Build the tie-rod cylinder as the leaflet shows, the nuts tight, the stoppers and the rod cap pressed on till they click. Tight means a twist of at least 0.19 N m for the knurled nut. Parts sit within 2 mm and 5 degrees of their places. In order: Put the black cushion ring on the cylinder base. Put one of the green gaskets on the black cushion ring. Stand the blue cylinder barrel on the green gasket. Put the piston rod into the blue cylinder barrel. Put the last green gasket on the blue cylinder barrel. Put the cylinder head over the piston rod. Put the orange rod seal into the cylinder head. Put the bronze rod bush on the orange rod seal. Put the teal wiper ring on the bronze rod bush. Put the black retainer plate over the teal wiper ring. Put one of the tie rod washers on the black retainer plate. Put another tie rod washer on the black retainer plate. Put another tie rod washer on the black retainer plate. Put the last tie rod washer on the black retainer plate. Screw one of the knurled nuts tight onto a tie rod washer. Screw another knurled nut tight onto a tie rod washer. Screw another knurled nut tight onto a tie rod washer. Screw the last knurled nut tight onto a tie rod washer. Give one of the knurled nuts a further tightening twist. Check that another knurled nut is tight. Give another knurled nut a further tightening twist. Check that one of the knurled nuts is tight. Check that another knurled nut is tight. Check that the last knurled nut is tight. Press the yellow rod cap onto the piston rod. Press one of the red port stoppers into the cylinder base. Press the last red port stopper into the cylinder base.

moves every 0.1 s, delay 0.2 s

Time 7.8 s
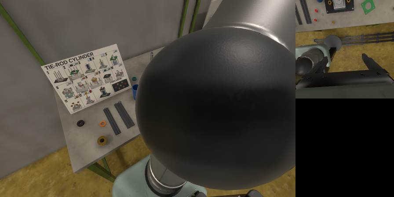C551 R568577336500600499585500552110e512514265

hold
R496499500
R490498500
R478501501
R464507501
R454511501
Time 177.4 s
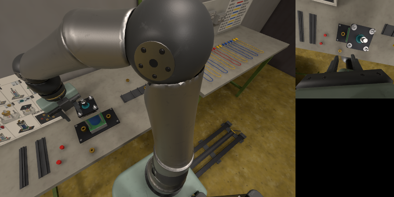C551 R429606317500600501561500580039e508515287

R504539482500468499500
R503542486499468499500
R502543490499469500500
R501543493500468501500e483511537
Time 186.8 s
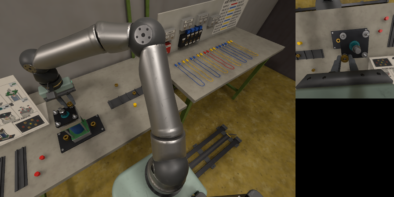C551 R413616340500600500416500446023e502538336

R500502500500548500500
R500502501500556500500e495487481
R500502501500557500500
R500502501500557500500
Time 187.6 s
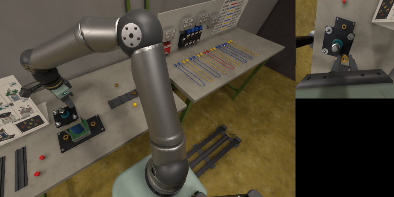C551 R413616340500600500427500568023e498529323

R501501500500556499500
R501501500500556500500
R501501500500556500500
R501501500500556499500
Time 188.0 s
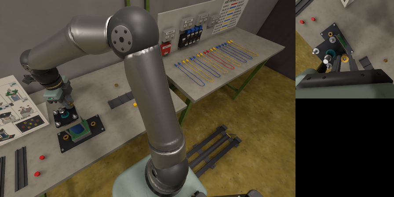C551 R413616340500600500504500600023e495526316

R501501500499557500500
R501501500499557500500
R501500500500556500500e496499493
R501500499500556500500
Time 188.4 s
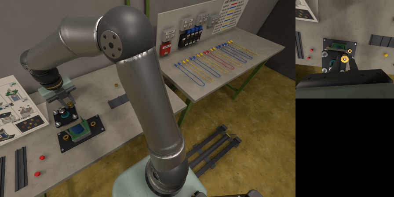C551 R413616340499600500578500562023e493524310

R501500499499556500500
R501500499499556500500
R500500499499556500500
R500500499500557500500
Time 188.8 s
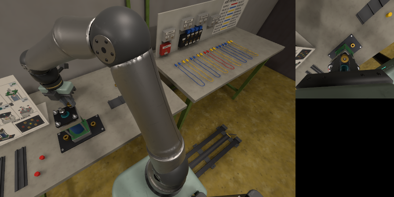C551 R414616340500600500598500482023e491523306

R500500499500556500500
R500500500500556500500
R500500500500552500500
R500500500500533500500
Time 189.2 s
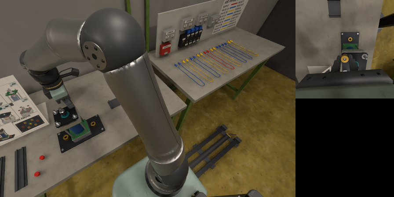C551 R413616339500600500551500414023e489523302

hold
hold
R500500500500500500500
R500500500500500500515
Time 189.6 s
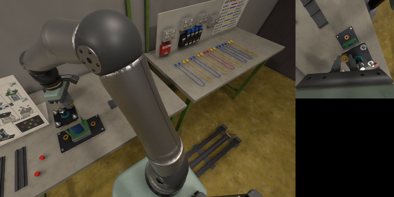C551 R414616339500600500513500401023e487523300

R500500500500500500509
hold
hold
R499500500500496500500
R500500500500477500500
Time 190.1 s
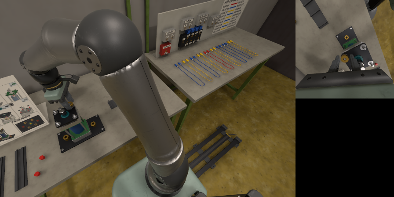C551 R414616339500600500513500401032e487523300

R500500500500456500500
R500500500500446500500e506501510
R500500500500445500500
R501500501500444500500
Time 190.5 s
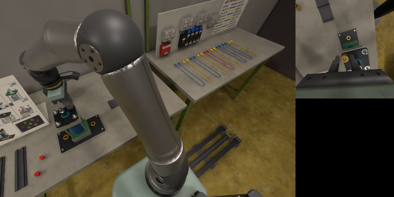C551 R413616339500600500546500411032e488523301

R500500500500444500500
R500501500500445500500
R500501500500445500500
R500500500500445500500
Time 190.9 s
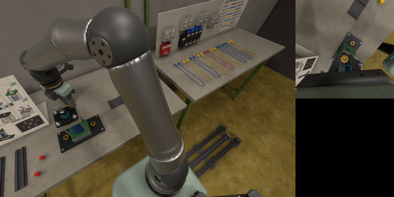C551 R413616340500600500597500476032e490523305

R500500500500444499500
R500500500500444499500e505503513
R500500500500445500500
R501500500500445500500
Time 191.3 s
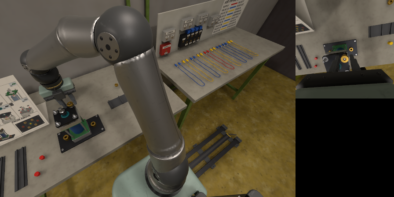C551 R413616340500600500582500557032e492524309

R500500499500444500500
R500500500500445500500e506506515
R500501501500445500500
R500500500500445500500
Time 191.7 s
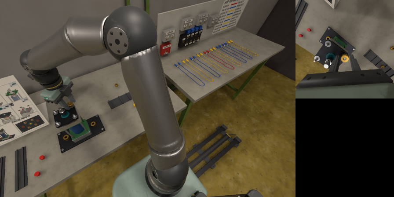C551 R414616339500600500512500599032e495526314

R500500499500445500500
R500500500500445500500
R500501500500444500500e507510520
R500501500500444500500
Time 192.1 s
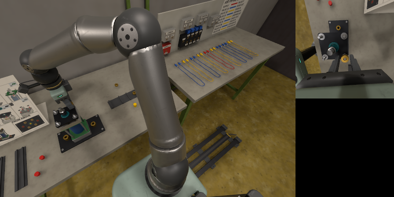C551 R414616339500600500434500575032e497528321

R500500500500445500500
R500500500500445500500
R500500500500445500500e506516523
R500500500500445500500
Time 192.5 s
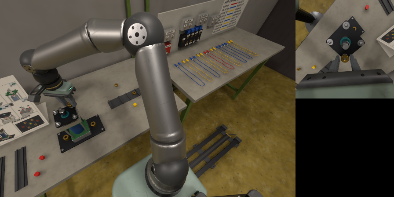C551 R414616339500600500400500500032e500533329

R500500500500448500468
R500501500500468500500
R500501500500489500500
hold
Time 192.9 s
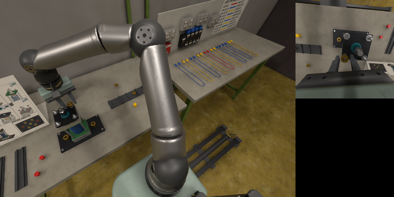C551 R414616340500600500432500427024e502540339

R500501500500504500500
R500501500500524500500
R500501500500545500500
R500501500500555500500
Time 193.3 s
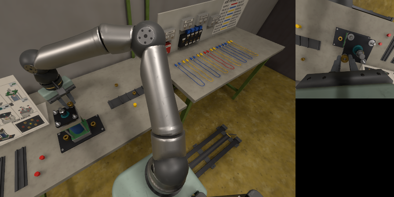C551 R414616340500600500438500422023e502541339

R500501500500556500500e495486480
R500501500500556500500
R500501501500555500500
R500501501500555500500
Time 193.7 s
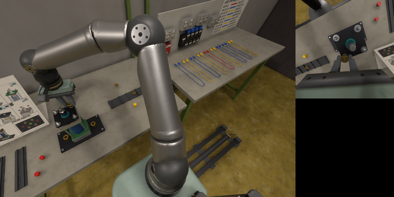C551 R413616340500600500401500486023e501534331

R500501501500556500500
R501501501500556500500
R501501500500555500500e495493485
R501501500500555499500
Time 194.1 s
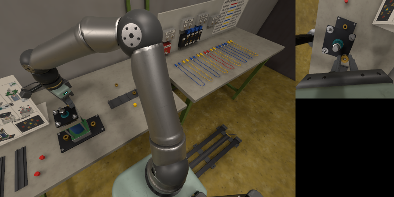C551 R413616340500600500424500565023e498529322

R501501500500555499500
R501500500500556500500
R501500500500556500500
R501500500500555499500
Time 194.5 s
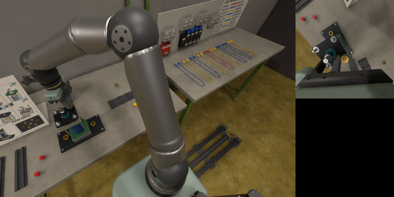C551 R413616340500600500497500600023e495526315

R501500500499555500500
R501500500500556500500
R501500500500555500500e496498493
R501500500499555500500
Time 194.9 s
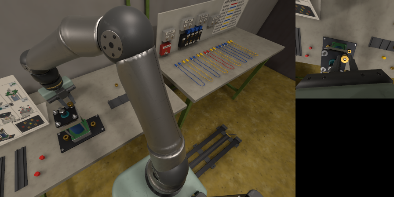C551 R413616340500600500573500568023e493524309

R501500500499555500500
R500500499500555500500
R500500500500556500500
R500500500500556500500
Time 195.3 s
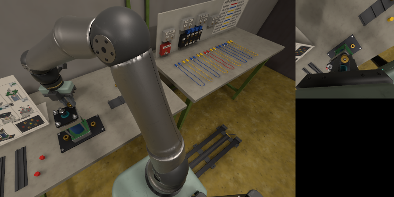C551 R414617340500600500600500491023e491524306

R500500500500555500500
R500500500500555500500
R500500500500556500500
R500500500500556500500
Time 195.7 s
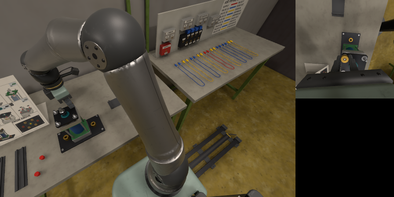C551 R414617340500600500559500419023e488523302

R500500500499552500500
R499500500500532500500
R499500500500511500500
hold
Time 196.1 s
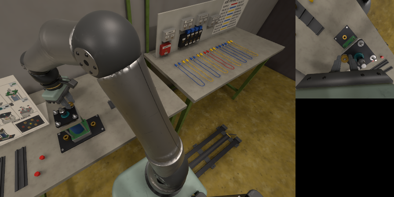C551 R414617340500600500481500402023e487523299

hold
R500500501500499500515
R500500501500499500509
R500500500
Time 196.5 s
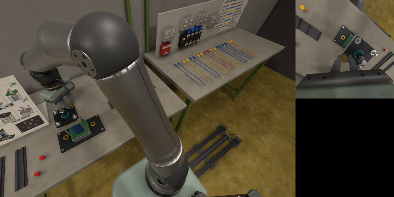C551 R414617339500600500471500404023e486523298

hold
R500500500500487500500e503500505
R500500500500465500500
R500500500500450500500
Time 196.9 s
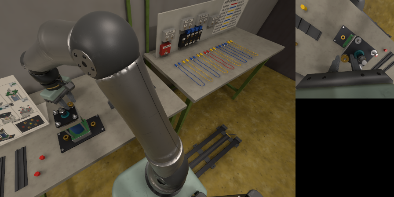C551 R414617340500600500471500404032e486523298

R500500499500445500500
R500500500500444500500
R500500500500444500500
R500500500500445500500
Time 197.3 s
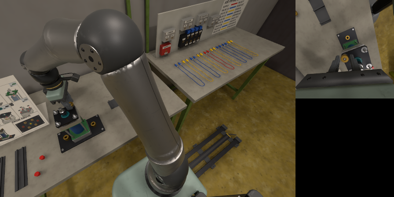C551 R414617339500600500536500407032e488523301

R500501500500445500500
R500501501500444500500e505502511
R500500500500445500500
R500500500500445500500
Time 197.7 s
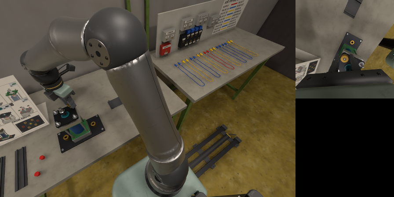C551 R414617339500600500594500466032e490523304

R500500499500445500500
R500500500500445500500
R500500500500444500500
R500500501500444500500e506505514
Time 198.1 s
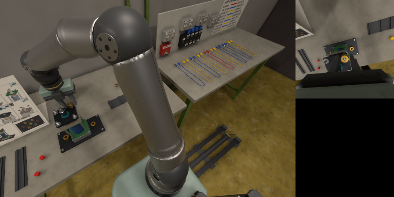C551 R414617339500600500588500547032e492524308

R500500500500445500500
R500500500500445500500
R500501499501445500500
R500501500501445500500e506506516
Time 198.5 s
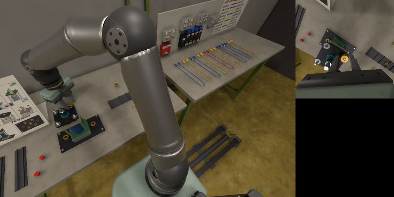C551 R414616340500600500523500597032e494525313

R500500500500445500500
R500500501500444500500
R500500500500444500500
R500500500500445500500
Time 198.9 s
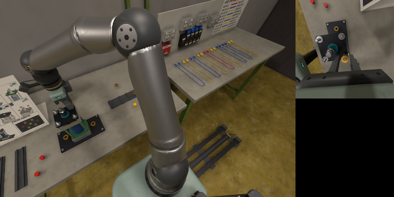C551 R414617339500600500443500582032e497528320

R500501500500445500500
R500501500500445500500e506514522
R500500500500445500500
R500500500500445500500
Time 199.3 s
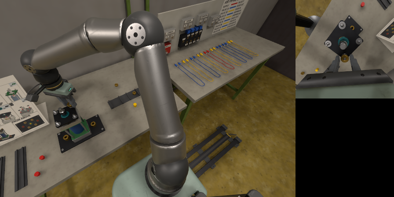C551 R413617340500600500401500511032e500532328

R500500499500444500500
R500500500500457500468
R500500500500480500500
hold
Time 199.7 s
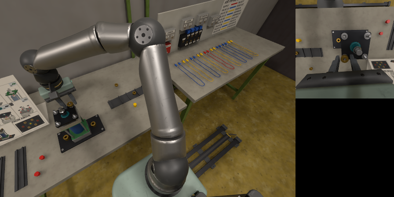C551 R414616340500600500426500433032e502539337

R500500500
R500500500500513500500e499497498
R500500500500535500500
R500501500500551500500
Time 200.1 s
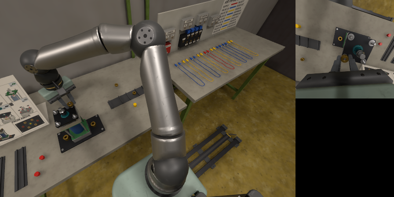C551 R413616340500600500439500421023e502540339

R500501500500555500500
R500500500500555500500
R500500500500555500500e494488480
R500500500500555499500
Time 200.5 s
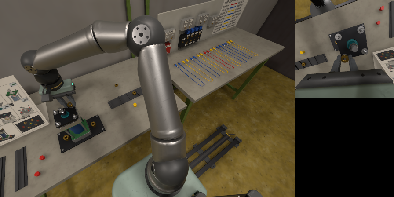C551 R413617340500600500403500475023e501535332

R500500500500556499500
R500500500500556500500
R500500500500555500500
R500500500500555499500e494494486
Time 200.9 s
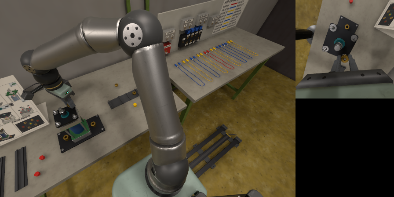C551 R413617340500600500417500556023e498529323

R501500500500556499500
R501500500500555500500
R501500500500555500500
R500500500500555500500
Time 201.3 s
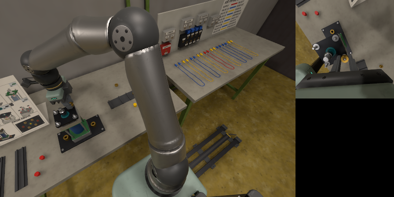C551 R413617339500600500487500599023e495526316

R500500500500556500500
R500500500499556500500
R500500500499555500500e496499493
R500500500500555500500
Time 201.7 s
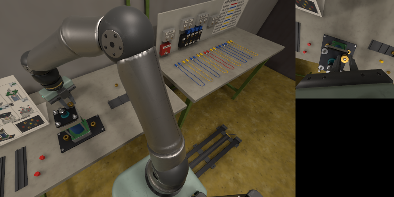C551 R413617340500600500566500575023e493524310

R500500500500555500500
R500500500500555500500
R500500500500556500500
R500500500500556500500
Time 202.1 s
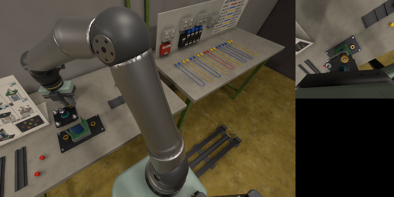C551 R413617340500600500600500501023e490524306

R500500500500555500500
R500500500500555500500
R500500500500556500500
R500500500500556501500e498499496
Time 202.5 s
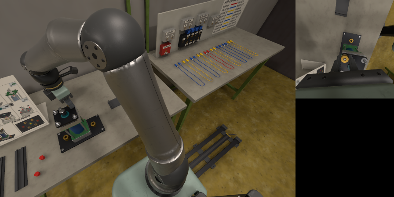C551 R413617340500600500567500426023e488523302

R500500500500555501500
R500500500500543500500
R500500500500521500500
hold
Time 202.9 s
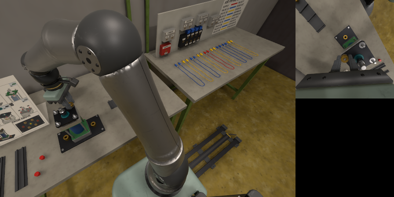C551 R413617339500600500489500401023e487523300

hold
R500500500500500500515
R500500500500500500509
hold
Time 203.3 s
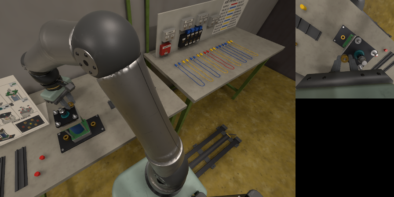C551 R414617339500600500471500404023e487523299

hold
R500500500500496500500
R500500500500476500500
R500500500500455500500
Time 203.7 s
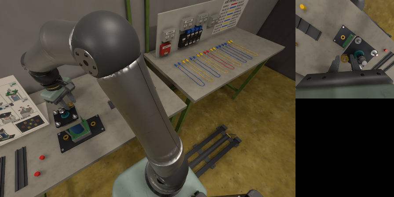C551 R414617339500600500471500404032e487523299

R500500501500446500500
R500500501500445500500
R500500500500445500500
R500500499500445500500
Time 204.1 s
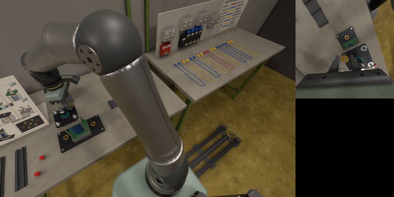C551 R413617340500600500527500404032e488523301

R500500500500444500500
R500500500500444500500e506502511
R500500500500444500500
R501500500500445500500
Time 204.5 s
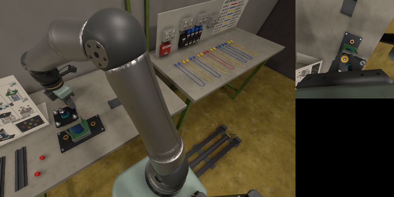C551 R413617340500600500590500456032e489523304

R500500500501445500500
R500500500501444500500
R500500500500444500500
R500501500500445499500
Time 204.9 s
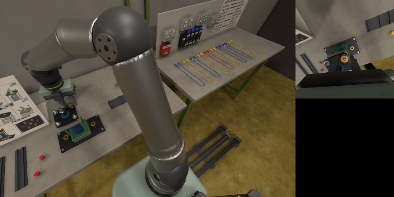C551 R414617340500600500592500538032e492524308

R500501500500445500500e505505515
R500500500500444500500
R501500500500445500500
R499500499500445500500
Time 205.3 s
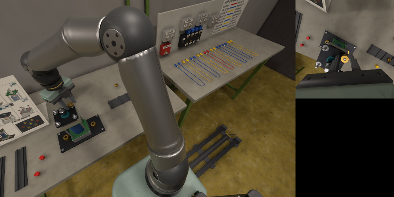C551 R414617340500600500533500595032e494525313

R499500500500444500500
R500500501500444500500e506508518
R500500500500445500500
R500501500500445500500
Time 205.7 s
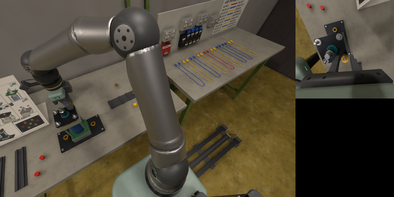C551 R413617340500600500451500587032e496527319

R500501499500445500500
R500500500500445500500e507512521
R500500500500444500500
R500501500500444500500
